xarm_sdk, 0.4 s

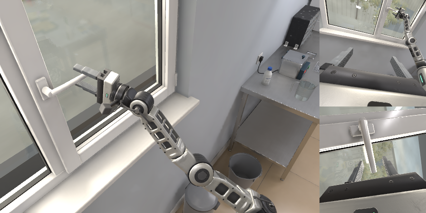R 627 -477 1671, 88 -39 27, -20 20 96, 55. L 416 328 1399, 50 -87 -7, -86 -50 5, 110. Camera 436 157 2093, -6 -74 -67, -100 9 -1
right.set_servo_cartesian([626.7, -477.1, 1670.6, 74.4, 5.4, 64.4])
right.set_gripper_position(422)
left.set_servo_cartesian([415.7, 328.2, 1398.6, 145.4, -85.2, -25.4])
left.set_gripper_position(850)

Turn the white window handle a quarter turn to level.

right.set_servo_cartesian([587.6, -456.7, 1655.9, 74.6, 5.9, 64.6])
right.set_gripper_position(732)
left.set_servo_cartesian([416.2, 328.4, 1398.5, 145.1, -85.1, -25.2])
